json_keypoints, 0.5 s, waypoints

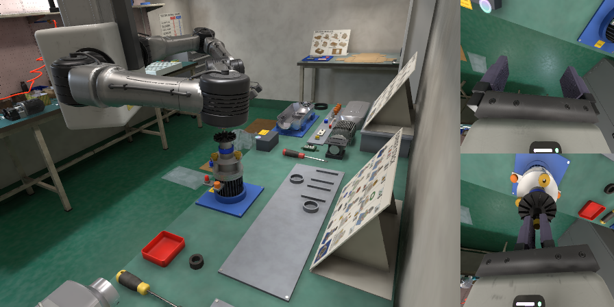R 364 -28 287, 0 0 -100, 1 -100 0, 13. L 400 250 232, 0 0 -100, -38 -92 0, 94. Base. Camera 430 -943 637, -5 89 -45, 100 2 -8
{"right": {"points": [364.0, -28.7, 406.8, 364.0, -12.2, 286.8, 364.4, -44.8, 286.8]}, "left": {"points": [400.7, 249.9, 352.1, 378.5, 197.4, 232.0, 422.3, 302.7, 232.1]}, "base": [0.0, 0.0, 0.000]}

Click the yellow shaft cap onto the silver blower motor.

{"right": {"points": [363.9, -28.6, 394.8, 364.0, -18.4, 274.8, 364.3, -38.4, 274.8]}, "left": {"points": [400.6, 249.6, 351.8, 378.3, 197.2, 231.8, 422.2, 302.4, 231.8]}}
